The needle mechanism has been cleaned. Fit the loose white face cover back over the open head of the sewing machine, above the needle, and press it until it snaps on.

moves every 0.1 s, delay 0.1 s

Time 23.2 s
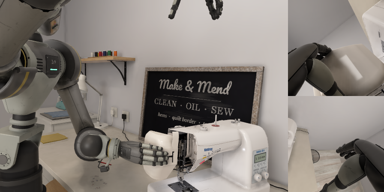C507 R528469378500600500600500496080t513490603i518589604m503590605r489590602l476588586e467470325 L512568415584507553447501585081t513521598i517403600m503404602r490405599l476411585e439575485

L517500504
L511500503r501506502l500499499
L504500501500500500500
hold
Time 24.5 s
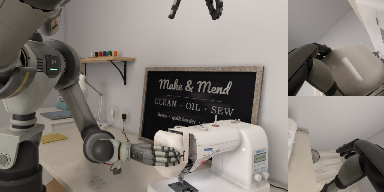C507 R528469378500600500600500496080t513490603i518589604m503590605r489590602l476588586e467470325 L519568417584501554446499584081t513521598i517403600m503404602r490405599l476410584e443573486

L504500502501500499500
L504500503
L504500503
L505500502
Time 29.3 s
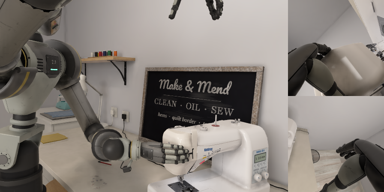C507 R528469378500600500600500496080t513490603i518589604m503590605r489590602l476588586e467470325 L527568422583500555445499583081t515519598i518401599m503402601r490403599l476410584e445572488

L498500499
hold
L498500498
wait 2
Lt498498501i500505502m500503501r500502501
Lt500499500i500501500m500501500r500501500
Lt500501500i500499500m500499500r500499500
Lt500501499i500499499m500499499r500499499l500499499
Lt499501499m500499499r500499499l500498499
Lt499501499i500499499m500499499r500499499l500498498
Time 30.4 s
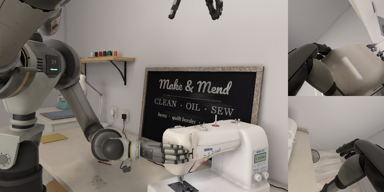C507 R528469378500600500600500496080t513490603i518589604m503590605r489590602l476588586e467470325 L526568421584500555445499584081t515521598i518400598m503401600r489402598l476409583e445572488

Lt497503497i500496497m500496497r500496497l500496497
Lt498508494i500493495m500493494r500492494l499492493
Lt499509491i500491493m500490492r500490492l499491493
Lt500507494i500493494m500492493r500492493l499492492
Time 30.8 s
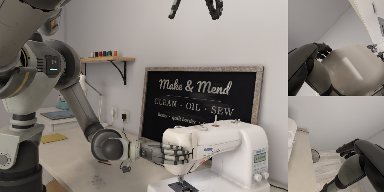C507 R528469378500600500600500496080t513490603i518589604m503590605r489590602l476588586e467470325 L526568421584500554446499584081t513528592i518394593m503394595r489395593l476401577e445572488

Lr500494495l499493493
Ll499496495
L498500499l499497496
L491500494l499498497
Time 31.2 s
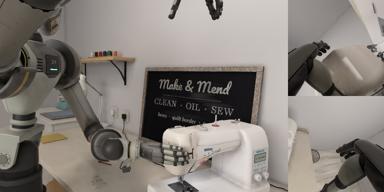C507 R528469378500600500600500496080t513490603i518589604m503590605r489590602l476588586e467470325 L526568421584500555445499584081t513531589i518390590m503389591r489389588l475396571e445572488

L482500488
L473500483
L469500480
L469500479
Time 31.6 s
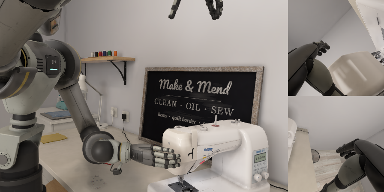C507 R528469378500600500600500496080t513490603i518589604m503590605r489590602l476588586e467470325 L515568414584500554446499584081t513531589i518390590m503389591r489389588l475396572e440575483

L472500482
L478500486
L486501490e496502492
L494500495e501500496
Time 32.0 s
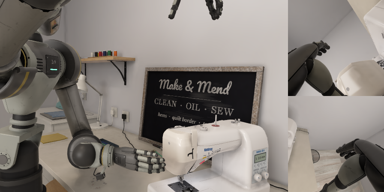C507 R528469378500600500600500496080t513490603i518589604m503590605r489590602l476588586e467470325 L506568408584500554446499584081t513531589i518390590m503389591r489389588l475396572e435577478

hold
hold
hold
hold
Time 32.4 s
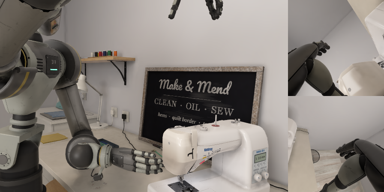C507 R528469378500600500600500496080t513490603i518589604m503590605r489590602l476588586e467470325 L505568407584500555445499584081t513531589i518390590m503389591r489389588l474396571e436577478

hold
hold
hold
hold
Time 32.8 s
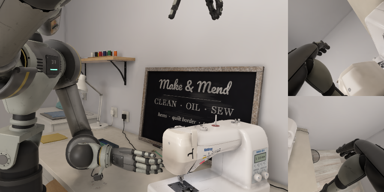C507 R528469378500600500600500496080t513490603i518589604m503590605r489590602l476588586e467470325 L505568407584500555445499584081t513531589i518390590m503389591r489389588l474396571e436577478

done
